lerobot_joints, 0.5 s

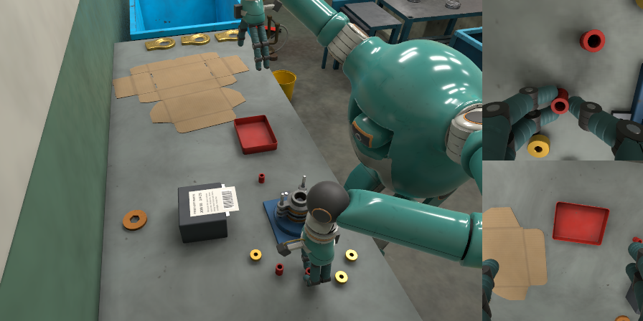R joints 150 87 -85 107 126 -109 -33, 400 -258 272, 0 0 -100, 0 100 0, 126, tips 0 -75 146, 12 74 147, -12 74 147. L joints 113 81 -84 108 -80 82 -50, 498 270 24, 1 1 -100, -18 -98 -1, 8, tips 0 13 145, 12 -13 146, -12 -10 146. Torso joints 386. Base. Camera 772 549 715, -27 -66 -70, -92 40 -1
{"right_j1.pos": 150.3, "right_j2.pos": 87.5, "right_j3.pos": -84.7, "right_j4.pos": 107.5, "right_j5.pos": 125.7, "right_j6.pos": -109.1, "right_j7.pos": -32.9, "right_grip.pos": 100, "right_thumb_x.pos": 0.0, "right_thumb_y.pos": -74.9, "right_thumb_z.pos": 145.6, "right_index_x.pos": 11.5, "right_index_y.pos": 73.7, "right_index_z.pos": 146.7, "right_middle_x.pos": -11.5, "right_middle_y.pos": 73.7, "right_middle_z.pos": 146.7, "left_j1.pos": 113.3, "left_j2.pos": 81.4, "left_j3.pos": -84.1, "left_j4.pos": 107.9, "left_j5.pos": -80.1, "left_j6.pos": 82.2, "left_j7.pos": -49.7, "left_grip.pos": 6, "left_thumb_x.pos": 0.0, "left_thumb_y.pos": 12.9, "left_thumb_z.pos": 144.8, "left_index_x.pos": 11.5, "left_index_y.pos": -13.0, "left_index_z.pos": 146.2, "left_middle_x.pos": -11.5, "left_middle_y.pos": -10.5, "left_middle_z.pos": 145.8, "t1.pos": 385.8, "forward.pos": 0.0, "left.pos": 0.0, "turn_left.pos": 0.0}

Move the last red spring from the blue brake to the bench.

{"right_j1.pos": 150.3, "right_j2.pos": 87.4, "right_j3.pos": -84.8, "right_j4.pos": 107.4, "right_j5.pos": 125.7, "right_j6.pos": -109.1, "right_j7.pos": -32.9, "right_grip.pos": 100, "right_thumb_x.pos": 0.0, "right_thumb_y.pos": -74.9, "right_thumb_z.pos": 145.6, "right_index_x.pos": 11.5, "right_index_y.pos": 73.6, "right_index_z.pos": 146.8, "right_middle_x.pos": -11.5, "right_middle_y.pos": 73.6, "right_middle_z.pos": 146.8, "left_j1.pos": 113.3, "left_j2.pos": 81.4, "left_j3.pos": -84.2, "left_j4.pos": 107.9, "left_j5.pos": -80.2, "left_j6.pos": 82.2, "left_j7.pos": -49.7, "left_grip.pos": 19, "left_thumb_x.pos": 0.0, "left_thumb_y.pos": 22.0, "left_thumb_z.pos": 144.9, "left_index_x.pos": 11.5, "left_index_y.pos": -22.9, "left_index_z.pos": 146.3, "left_middle_x.pos": -11.5, "left_middle_y.pos": -21.3, "left_middle_z.pos": 145.8, "t1.pos": 385.8, "forward.pos": -0.1, "left.pos": -0.1, "turn_left.pos": 0.0}
